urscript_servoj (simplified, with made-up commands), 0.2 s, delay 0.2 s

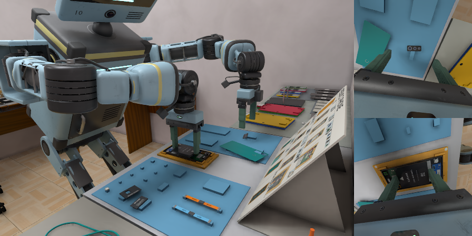R joints 120 14 -95 96 86 -85 -7, 479 -4 785, 0 0 -100, -100 1 0, 71. L joints 132 36 -106 83 -82 80 -135, 598 230 821, 0 0 -100, 0 100 0, 100. Torso joints 311. Base. Camera 855 -558 1098, -56 77 -31, 82 58 -5
right: servoj([2.1006, 0.2433, -1.6609, 1.6778, 1.5089, -1.4755, -0.1170])
right: rq_move(90)
left: servoj([2.2959, 0.6307, -1.8441, 1.4474, -1.4269, 1.4020, -2.3556])
left: rq_move(24)
set_torso([0.311])
set_base([0.000, 0.000, 0.0000])

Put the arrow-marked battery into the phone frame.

right: servoj([2.1098, 0.2332, -1.6822, 1.7027, 1.5101, -1.4547, -0.0919])
right: rq_move(99)
left: servoj([2.3008, 0.6322, -1.8426, 1.4497, -1.4257, 1.4050, -2.3548])
set_torso([0.309])
set_base([0.000, 0.000, -0.0001])
